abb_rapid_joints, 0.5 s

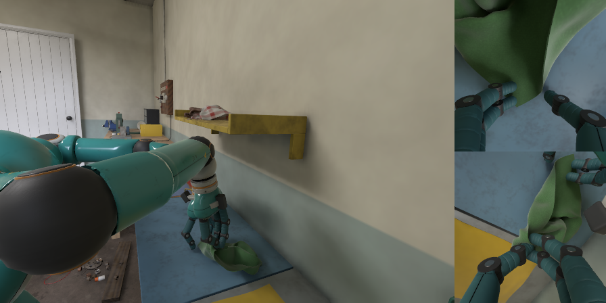R joints 115 87 -74 113 92 -83 19, 533 -271 106, 23 -1 -97, 79 58 19, 0, tips 0 -3 146, 12 7 148, -12 -1 145. L joints 123 15 -78 58 -88 88 -97, 537 -129 20, -1 0 -100, -97 -23 1, 38, tips 0 28 145, 12 -27 147, -12 -27 147. Torso joints 339. Base. Camera 335 -725 427, 42 89 -18, 91 -42 4
T_ROB_R: MoveAbsJ [115.3,86.5,-73.6,113.4,91.6,-82.6,19.3], vmax, fine, tool0;
T_ROB_R: g_MoveTo 0.0;
T_ROB_R: Set_thumb [0.0,-3.3,145.6];
T_ROB_R: Set_index [11.5,6.7,148.1];
T_ROB_R: Set_middle [-11.5,-1.2,144.8];
T_ROB_L: MoveAbsJ [122.9,14.7,-77.9,58.0,-87.6,88.0,-97.4], vmax, fine, tool0;
T_ROB_L: g_MoveTo 38.0;
T_ROB_L: Set_thumb [0.0,28.2,145.5];
T_ROB_L: Set_index [11.5,-27.1,146.6];
T_ROB_L: Set_middle [-11.5,-26.8,146.6];
Set_torso [338.9];
Set_base [0.0,0.0,0.0];

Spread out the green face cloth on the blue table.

T_ROB_R: g_MoveTo 0.2;
T_ROB_R: Set_thumb [0.0,11.0,138.0];
T_ROB_R: Set_index [11.5,-7.4,141.6];
T_ROB_R: Set_middle [-11.5,-7.8,141.4];
T_ROB_L: MoveAbsJ [122.4,14.7,-78.1,58.2,-87.8,87.5,-97.4], vmax, fine, tool0;
T_ROB_L: g_MoveTo 38.1;
T_ROB_L: Set_index [11.5,-27.0,146.5];
T_ROB_L: Set_middle [-11.5,-27.0,146.8];
